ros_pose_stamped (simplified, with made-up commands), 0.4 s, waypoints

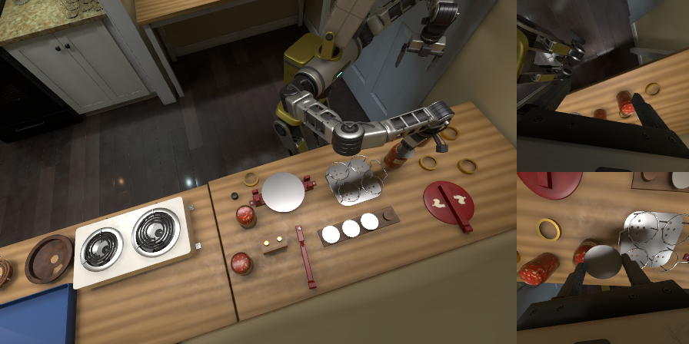R 480 -61 188, 0 0 -100, -24 -97 0, 66. L 300 240 276, 0 0 -100, 91 41 0, 110. Base. Camera 450 -752 1030, -36 27 -89, 73 68 -9
right_pose: {position: {x: 0.4799, y: -0.0611, z: 0.1881}, orientation: {x: 0.993, y: -0.120, z: 0.000, w: 0.001}}
right_gripper: {position: 0.0658}
left_pose: {position: {x: 0.3003, y: 0.2397, z: 0.2764}, orientation: {x: -0.542, y: -0.840, z: -0.002, w: 0.001}}
left_gripper: {position: 0.1100}
base: {forward: 0.0000, left: 0.0000, turn_left: 0.000}

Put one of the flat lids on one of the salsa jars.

right_pose: {position: {x: 0.4519, y: -0.0079, z: 0.2027}, orientation: {x: 1.000, y: -0.004, z: 0.001, w: -0.002}}
right_gripper: {position: 0.0610}
left_pose: {position: {x: 0.3002, y: 0.2399, z: 0.2762}, orientation: {x: -0.542, y: -0.840, z: -0.002, w: 0.001}}
